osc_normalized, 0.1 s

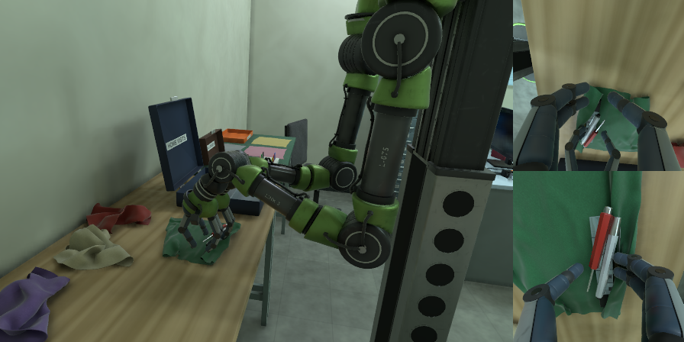R 486 -24 852, 0 0 -100, -100 -1 0, 43, tips 0 -31 146, 12 29 147, -12 29 147. L 475 132 902, 0 -5 -100, 100 7 0, 25, tips 0 22 145, 12 -21 146, -12 -21 146. Base. Camera 219 847 1356, 15 -94 -31, -98 -18 5

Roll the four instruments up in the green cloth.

[0.000, 0.000, 0.000, 0.000, 0.000, 0.000, 0.32, 0.000, 0.000, 0.000, 0.000, 0.000, 0.000, 0.000, 0.000, 0.000, 0.000, 0.000, 0.000, 0.000, 0.000, 0.000, 0.59, 0.000, 0.000, 0.000, 0.000, 0.000, 0.000, 0.000, 0.000, 0.000, 0.000, 0.000, 0.000]
